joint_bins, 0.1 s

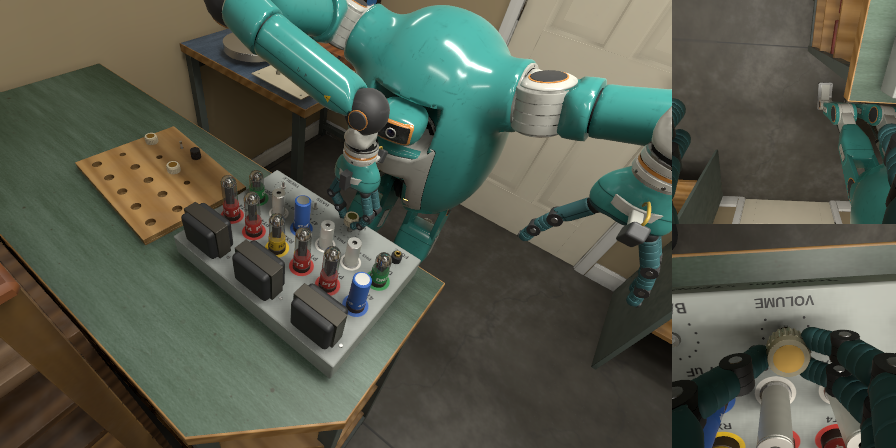R joints 118 34 -91 112 102 -69 9, 342 39 98, 1 4 -100, 1 100 4, 18, tips 0 -17 144, 12 19 146, -12 17 146. L joints 101 107 -64 114 -64 104 -56, 342 401 273, 0 0 -100, 0 -100 0, 126, tips 0 75 145, 12 -74 147, -12 -74 147. Torso joints 466. Base. Camera 824 298 650, -59 -35 -73, -61 79 11

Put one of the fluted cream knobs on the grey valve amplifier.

127 128 128 127 129 128 126 7 128 128 128 128 128 128 128 128 128 128 128 128 128 128 128 128 255 128 128 128 128 128 128 128 128 128 128 128 128 128
